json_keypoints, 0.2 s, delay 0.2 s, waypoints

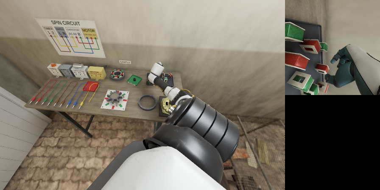R 394 -725 63, -26 -63 -73, 92 -38 0, 20, tips 15 22 124, 16 71 125, 7 44 74, -10 41 65, -21 39 59. Base. Head -49 52. Camera 40 -63 685, 40 -46 -79, -76 -65 0
{"arm": {"points": [425.8, -649.3, 150.8, 375.6, -717.4, 63.4, 412.5, -732.7, 63.3], "thumb": [15.2, 22.4, 124.2], "index": [15.6, 70.7, 125.1], "middle": [6.6, 43.9, 73.7], "ring": [-9.7, 40.9, 65.2], "little": [-21.2, 39.0, 59.4]}, "base": [0.0, 0.0, 0.000], "head": [-0.859, 0.908]}

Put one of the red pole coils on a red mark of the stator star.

{"arm": {"points": [426.7, -648.9, 152.2, 376.2, -716.8, 64.8, 413.4, -732.2, 64.6], "thumb": [15.5, 21.8, 124.3], "index": [15.6, 70.6, 125.0], "middle": [6.5, 44.2, 73.2], "ring": [-9.7, 39.9, 66.2], "little": [-20.9, 38.9, 59.4]}, "base": [0.0, -0.1, 0.000]}
